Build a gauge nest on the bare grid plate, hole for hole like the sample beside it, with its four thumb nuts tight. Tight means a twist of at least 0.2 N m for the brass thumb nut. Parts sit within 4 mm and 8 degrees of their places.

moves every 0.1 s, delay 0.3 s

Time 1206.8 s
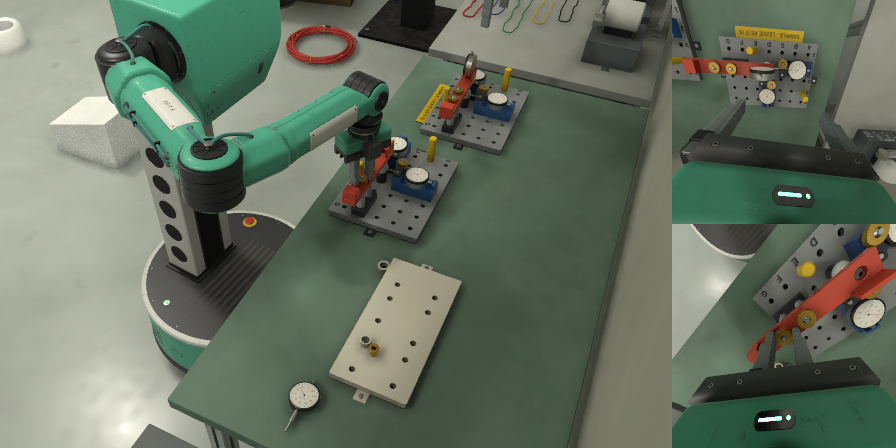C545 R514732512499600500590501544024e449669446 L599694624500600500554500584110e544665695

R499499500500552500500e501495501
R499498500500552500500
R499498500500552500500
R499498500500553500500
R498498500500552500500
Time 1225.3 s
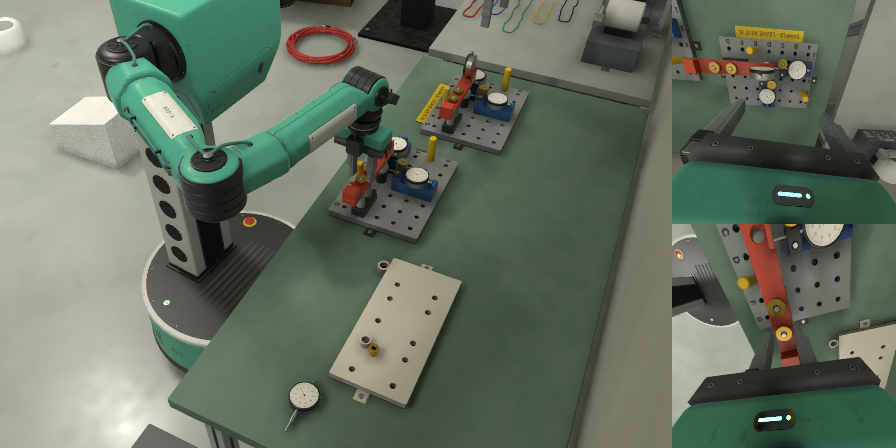C545 R514729513500600500591500458032e449673445 L599694624499600500554500584110e544664695

R499510500500482500500e501502501
hold
hold
R498500500
R498500500500500500482
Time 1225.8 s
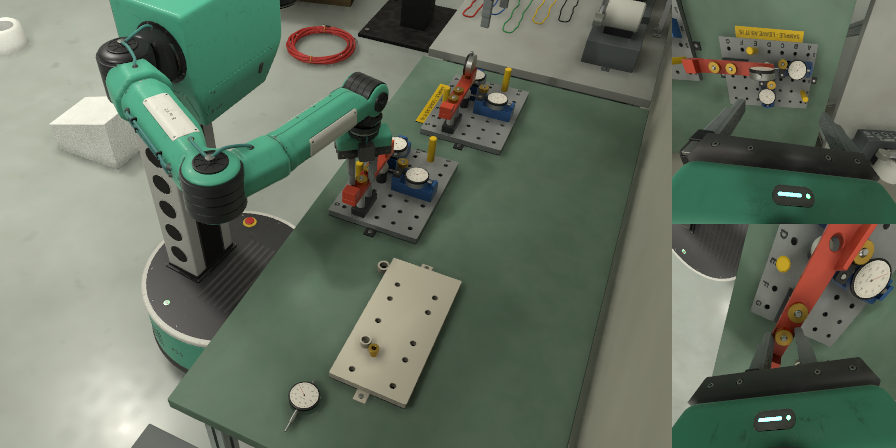C545 R514732512500600500598500519032e449674445 L599694624499600500554500584110e544664695

hold
hold
hold
R499499499500510500500
R499499499500529500500
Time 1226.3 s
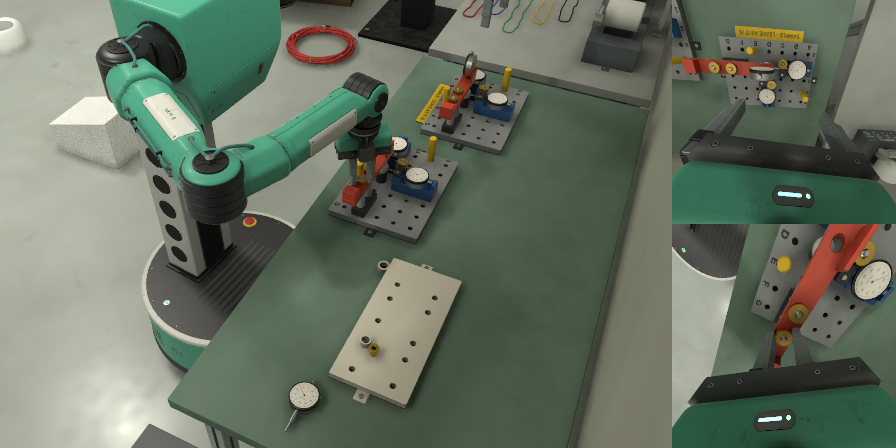C545 R514732512500600500598500519024e449674445 L599694624500600500554500584110e544664695

R499499499500541500500
R499499499500544500500
R498499500500544500500
R498499500500545499500
R498499500500545500500
